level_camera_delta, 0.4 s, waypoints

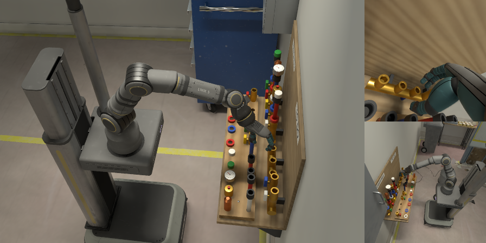R 201 1158 873, 5 100 -4, 82 -7 -57, 40, tips 13 13 105, 20 66 106, 5 66 106. Base. Camera 1348, -5 76 65, 100 7 0

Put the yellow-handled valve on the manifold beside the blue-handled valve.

R490534605500500500501t500500500i500500500m500501501 B500500500
